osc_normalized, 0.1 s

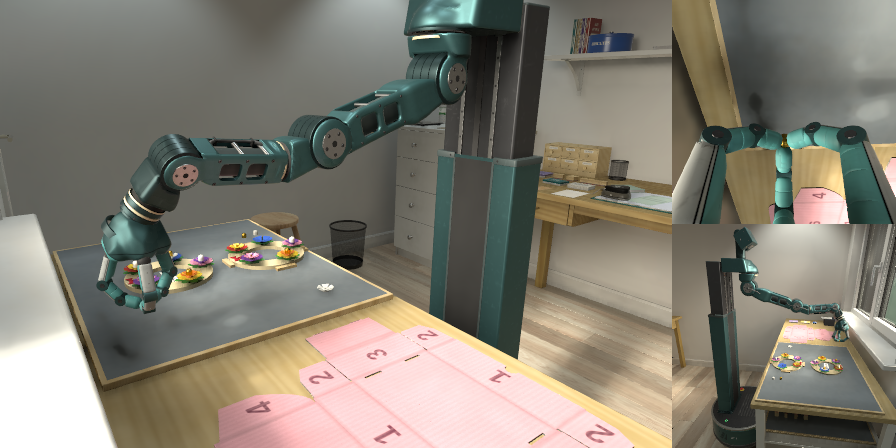R 726 4 77, 0 0 -100, -83 56 0, 8, tips 0 -11 136, 11 7 136, -10 6 136. Base. Camera 892 741 416, -57 -77 -28, -81 59 0

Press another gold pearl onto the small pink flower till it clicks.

[0.000, 0.000, 0.000, 0.000, 0.000, 0.000, 1.00, 0.000, 0.000, 0.000, 0.000, 0.000, 0.000, 0.000, 0.000, 0.000, 0.000, 0.000, 0.000]
